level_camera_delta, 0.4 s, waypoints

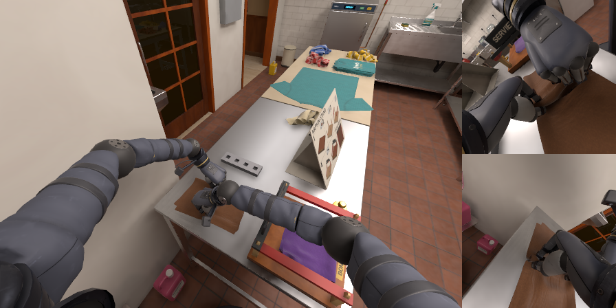R -105 678 357, 0 100 0, -88 0 47, 0, tips 14 35 126, 17 49 125, 6 45 63, -10 43 56, -22 42 51. L -61 679 459, 6 100 -3, -88 7 48, 0, tips 15 -37 125, 18 -52 126, 7 -43 72, -10 -40 64, -21 -39 58. Base. Head 14 45. Camera 695, 0 71 71, 100 0 0

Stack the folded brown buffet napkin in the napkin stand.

R500502500500500500501t503526490i504478490m500500500r500500499l500500500 L502502498500500500500t503476491i502521491m500500495r500500495l501499496 B500500500
